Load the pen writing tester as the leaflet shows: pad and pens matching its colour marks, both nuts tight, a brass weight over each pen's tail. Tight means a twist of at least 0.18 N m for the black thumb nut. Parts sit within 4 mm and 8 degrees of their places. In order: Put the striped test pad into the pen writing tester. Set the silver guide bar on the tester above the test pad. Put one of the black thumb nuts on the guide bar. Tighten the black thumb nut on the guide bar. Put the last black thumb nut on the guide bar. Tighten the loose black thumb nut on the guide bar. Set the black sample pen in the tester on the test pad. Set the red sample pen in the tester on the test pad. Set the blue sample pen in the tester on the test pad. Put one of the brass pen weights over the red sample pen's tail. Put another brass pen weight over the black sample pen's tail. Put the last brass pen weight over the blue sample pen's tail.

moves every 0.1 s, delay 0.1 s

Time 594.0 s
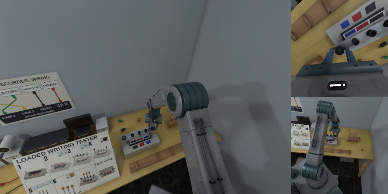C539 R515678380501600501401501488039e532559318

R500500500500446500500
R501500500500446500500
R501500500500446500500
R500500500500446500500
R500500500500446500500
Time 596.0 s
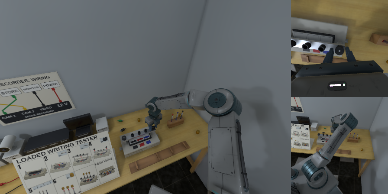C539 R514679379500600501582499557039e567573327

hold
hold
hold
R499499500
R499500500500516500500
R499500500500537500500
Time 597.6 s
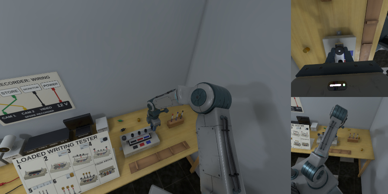C539 R514679379501600501510500400029e547562322

R501500499500553500500
R501500499500553500500
R501500499500553500500
R500500499500553500500
R500500499500553500500
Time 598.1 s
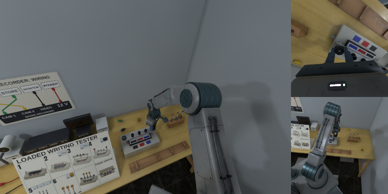C539 R515679380501600501428501431029e537560319

R500500499500553500500
R500500499500553500500
R500500499500553500500
R500500499500553500500
R500500499500553500500
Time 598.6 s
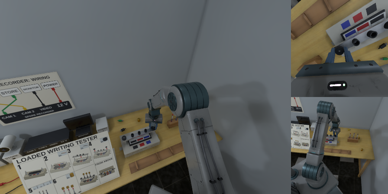C539 R515679380501600501403500524029e527559317

R500500499500553500500
R499500499500552500500
R499500499500552500500
R499500499500553500500
R499500499500553500500
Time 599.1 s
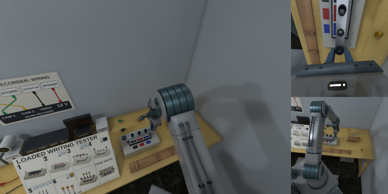C539 R515678380501600501478499598029e516560314

R499500499500553500500
R499500499499553500500
R499500499499553500500
R499500499500553500500
R499500499500553500500
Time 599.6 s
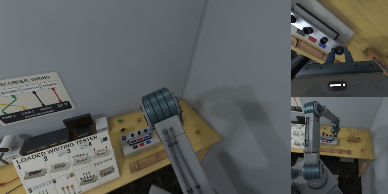C539 R515678380501600501570499571029e506563312

R499500500500554500500
R500500500500554500500
R500500499500544500500
R500501499500529500500
R500501499499517500500
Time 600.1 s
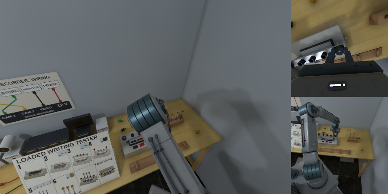C539 R515678380501600501600499498029e498567310

hold
hold
R500501499500502500515
R500501499500502501512
hold
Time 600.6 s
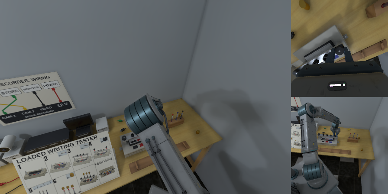C539 R514678380501600501600499492042e498568310

R502500500500501500500
R501499500
R500492500
R501483501501499500500
R504481502505496500500
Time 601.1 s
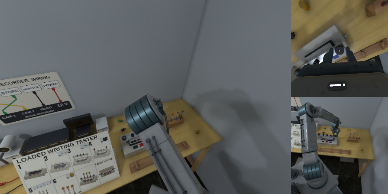C539 R515676380501600501600500491041e499565308

R507487504510493499500
R513491508514491500500
R521492511515489501500
R532492514516489501500
R540493516516489502500
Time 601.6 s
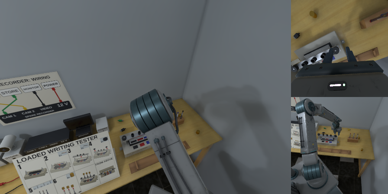C539 R522670384499597523600500507041e509555305

R546495518514490503500
R549495519513491503500e564489512
R550496519513491503500e566494510
R549496519512491503500e569498508
R550498519512491503500e571504506
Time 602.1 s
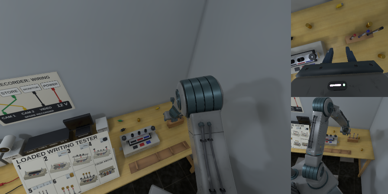C539 R551667394488588547597500526041e544550311

R550499519513491504500e567509505
R547500518515490505500e559515504
R543501517515489506500e551519505
R536504514515489507500e544523507
R528506511515489507500
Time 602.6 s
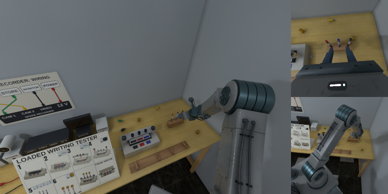C539 R575669402470572563590499543041e574558313

R518508508514489508500
R511508505512490508500
R503509506509493506500
R496509508506496503500
R494507507
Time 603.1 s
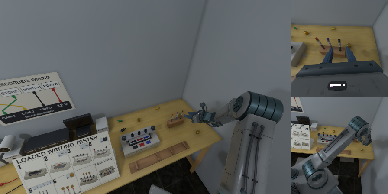C539 R580673406453555569583499556041e586571317

hold
hold
R498502503500500500488
R497504506
R496505507
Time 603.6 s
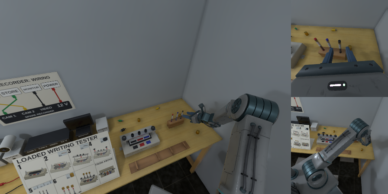C539 R578675408453554569582499557029e587573319

R496504507
R494505509
R493506511
R492506512
R492505511
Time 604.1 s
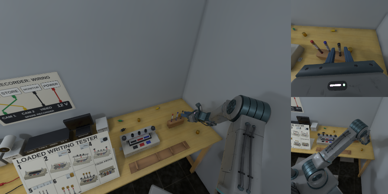C539 R575678414453554569582499557029e585577322

R495503506
hold
R501500500
hold
hold
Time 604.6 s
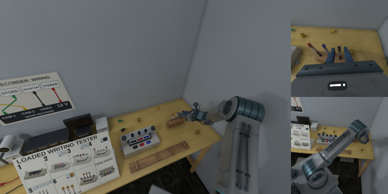C539 R574679416453554569582499557029e584578323

hold
R500500500500500500472
hold
hold
hold
R500493499
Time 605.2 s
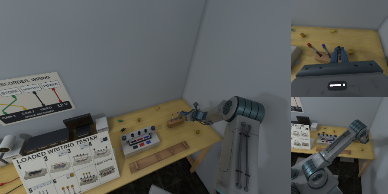C539 R574679416453554569582499557008e584578323

R500482500
R500473500
R499469500
R499467499500499500500
R500465499500498500500
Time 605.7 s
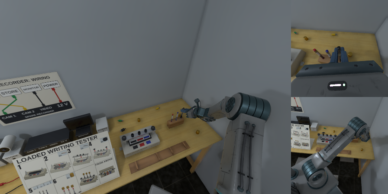C539 R574665415453554569582499557008e582569318

R500459499500497500500
R499451499500496500500
R495447497500494500500
R489447494500493500500
R478455489500493500500
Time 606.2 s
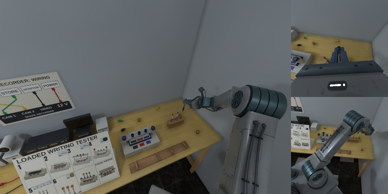C539 R571639414447554565577499564008e576555310

R464467482500493500500
R454481477500493501500e478478483
R450492474499493501500
R449498474499494500500
R450500474500495500500
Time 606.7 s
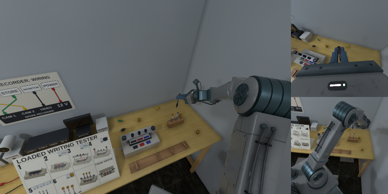C539 R547629402439554558569499572008e565544301

R450500473500494500500
R450500473500494500500
R450500474500494500500
R450500474500494500500
R449500474500494500500
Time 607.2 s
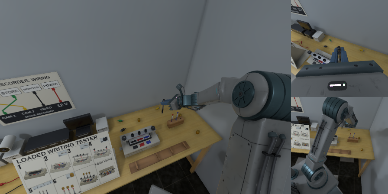C539 R522629390434554552562499579008e557538294

R449500473500495500500
R450500473500495500500
R450500473499494500500
R450502474499494500500
R451507474500494500500
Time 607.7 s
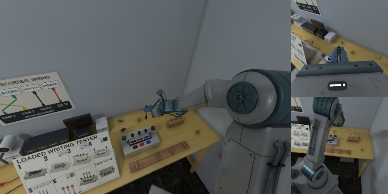C539 R494629376429554545553499585008e549535289

R458518477500494500500
R468531482500493500500
R480537489500494501500
R492533496
R499521499500499500500
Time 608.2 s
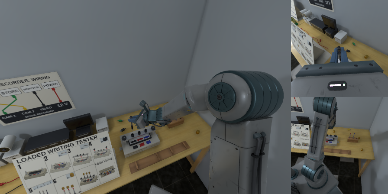C539 R476643367424554537544500590008e545541300

R501509499
hold
hold
R500499500
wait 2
R500500501
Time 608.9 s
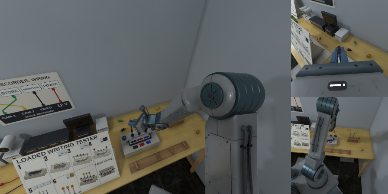C539 R476647367424554536543500590008e545542302

hold
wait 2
R501501500
R501504500501500500500
R502506500
R501507500
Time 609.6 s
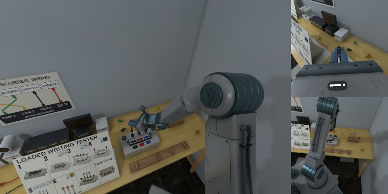C539 R477648367424554537543499590008e545543303

R500509500
R500511500
R500513500
R500516500
R500519500
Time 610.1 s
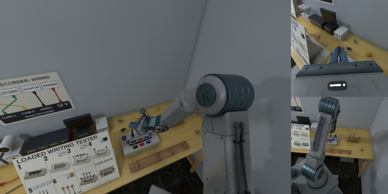C539 R477654367424554537543499590008e544547308

R500522500
R500520500
R500515500
R500507499
hold
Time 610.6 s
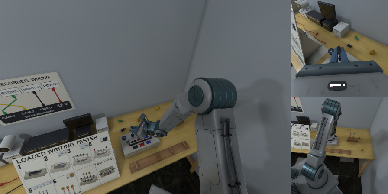C539 R477664367424554537543499590008e543553314

R500501500
hold
R500501500500500500524
hold
hold
hold
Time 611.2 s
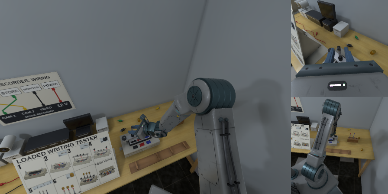C539 R477664367424554537543499590032e543553314

R501498499
R506490497
R511482495
R514478496500502500500
R516479499499504500500
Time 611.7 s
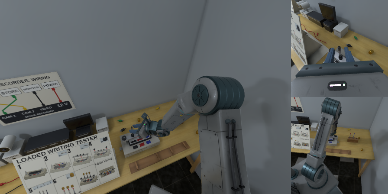C539 R481658365425554538544499590032e545548309

R527483507499507500500
R540488515500509500500
R547492520500509500500
R548495521500507499500
R549498521500506499500
